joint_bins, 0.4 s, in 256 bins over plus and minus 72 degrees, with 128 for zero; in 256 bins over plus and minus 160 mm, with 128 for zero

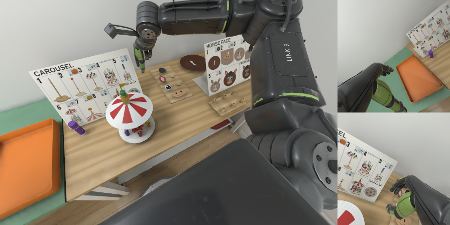R joints 112 40 -106 101 73 -68 76, 559 -155 262, 0 10 -99, 99 -16 -1, 35, tips 14 22 124, 24 72 126, 6 72 126, -10 40 66, -21 39 60. L joints -39 85 89 107 92 -102 12, 329 484 397, -1 0 -100, -100 0 1, 96, tips 15 12 123, 21 -106 124, 4 -106 125, -13 -107 122, -28 -104 102. Torso joints 423. Base. Head -29 54. Camera 86 -33 582, 51 -28 -81, -48 -88 0

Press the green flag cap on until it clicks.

128 128 128 127 128 129 127 94 128 128 128 128 128 128 128 128 128 128 128 128 128 128 128 128 128 128 128 128 128 128 255 128 128 128 128 128 128 128 128 128 128 128 128 128 128 128 128 128 128 128 128 128
